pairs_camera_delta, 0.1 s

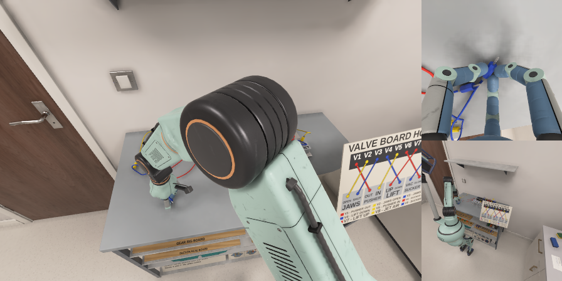R -158 218 681, -1 68 74, -71 52 -49, 9, tips 0 -15 144, 9 7 142, -9 7 142. Base. Camera 1523, 0 -68 -74

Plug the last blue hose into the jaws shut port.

position x=+0 y=+2 z=+2 grip=+18 thumb thumb_x=+0 thumb_y=-6 thumb_z=+3 index index_x=+11 index_y=+3 index_z=+6 middle middle_x=-11 middle_y=+4 middle_z=+6 | base forward=+0 left=+0 turn_left=+0.0
